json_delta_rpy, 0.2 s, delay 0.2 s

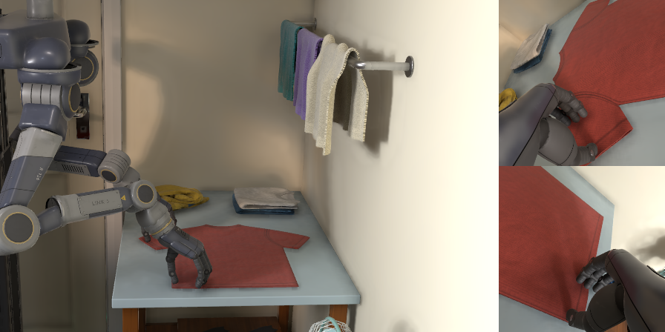R 375 -204 16, 0 0 -100, 100 -9 0, 40, tips 15 19 125, 21 74 126, 4 74 126, -12 75 122, -27 77 109. L 305 58 16, 1 0 -100, -91 -42 -1, 40, tips 15 -19 124, 21 -74 125, 4 -74 126, -12 -75 122, -28 -77 109. Base. Camera 312 -1672 740, 13 95 -29, 99 -12 5

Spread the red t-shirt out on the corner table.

{"right": {"position": {"x": 0.4, "y": -0.1, "z": -0.3}, "grip": 0.32, "thumb": {"thumb_x": 0.0, "thumb_y": 5.7, "thumb_z": 0.0}, "index": {"index_x": 0.0, "index_y": -5.2, "index_z": -0.3}, "middle": {"middle_x": 0.0, "middle_y": -4.6, "middle_z": -0.7}, "ring": {"ring_x": 0.0, "ring_y": -4.9, "ring_z": 0.0}, "little": {"little_x": 0.0, "little_y": -4.5, "little_z": 0.0}}, "left": {"position": {"x": 0.4, "y": 0.4, "z": 0.2}, "grip": 0.34, "thumb": {"thumb_x": 0.9, "thumb_y": -4.1, "thumb_z": 1.1}, "index": {"index_x": 0.0, "index_y": 3.7, "index_z": 0.5}, "middle": {"middle_x": 0.0, "middle_y": 4.1, "middle_z": 0.0}, "ring": {"ring_x": 0.0, "ring_y": 4.3, "ring_z": 0.0}, "little": {"little_x": -0.1, "little_y": 4.3, "little_z": -0.1}}}
